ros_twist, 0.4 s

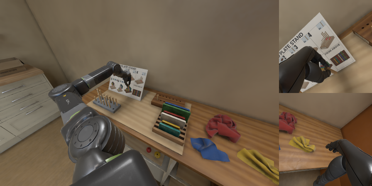R 501 -190 312, 0 0 -100, 100 0 0, 96, tips 15 -12 123, 21 106 124, 4 106 125, -13 107 122, -28 104 102. L 299 714 199, 5 3 -100, -87 -50 -6, 0, tips 15 -36 124, 16 -57 126, 7 -46 63, -10 -43 56, -22 -42 51. Base. Head 60 36. Camera 44 78 611, 40 70 -59, 86 -51 -2

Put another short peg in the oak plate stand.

right_twist: {linear: {x: 0.001, y: 0.000, z: 0.000}, angular: {x: 0.00, y: 0.00, z: 0.00}}
right_gripper: {position: 0.096}
right_thumb: {thumb_x: 0.000, thumb_y: 0.000, thumb_z: 0.000}
right_index: {index_x: 0.000, index_y: 0.000, index_z: 0.000}
right_middle: {middle_x: 0.000, middle_y: 0.000, middle_z: 0.000}
right_ring: {ring_x: 0.000, ring_y: 0.000, ring_z: 0.000}
right_little: {little_x: 0.000, little_y: 0.000, little_z: 0.000}
left_twist: {linear: {x: 0.216, y: -0.095, z: -0.032}, angular: {x: 0.00, y: 0.00, z: 0.00}}
left_gripper: {position: 0.000}
left_thumb: {thumb_x: 0.000, thumb_y: 0.000, thumb_z: 0.000}
left_index: {index_x: 0.000, index_y: 0.000, index_z: 0.000}
left_middle: {middle_x: 0.000, middle_y: 0.000, middle_z: 0.000}
left_ring: {ring_x: 0.000, ring_y: 0.000, ring_z: 0.000}
left_little: {little_x: 0.000, little_y: 0.000, little_z: 0.000}
cmd_vel: {linear: {x: 0.000, y: 0.000}, angular: {z: 0.000}}
head: {pan: 0.00, tilt: 0.00}
